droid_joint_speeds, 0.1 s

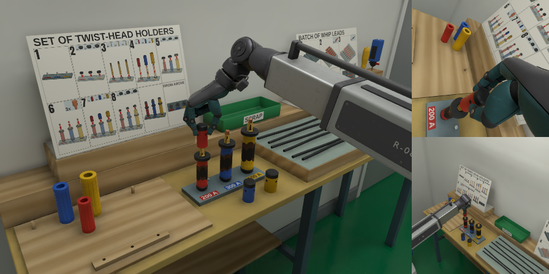R joints 8 100 146 28 -76 -51, 733 4 204, 0 0 -100, 74 67 0, 22, tips 15 28 121, 24 64 123, 6 67 123, -8 28 64, -17 31 56. Torso joints 594. Base. Camera 145 581 572, 64 -64 -43, -71 -71 1

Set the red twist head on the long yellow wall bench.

[-0.01, 0.14, -0.038, -0.02, -0.11, 0.08, 0.93, 0.000, 0.000, 0.000, 0.000, 0.000, 0.000, 0.000, 0.000, 0.000, 0.000, 0.000, 0.000, 0.000, 0.000, 0.000, 0.000, 0.000, 0.000, 0.00]
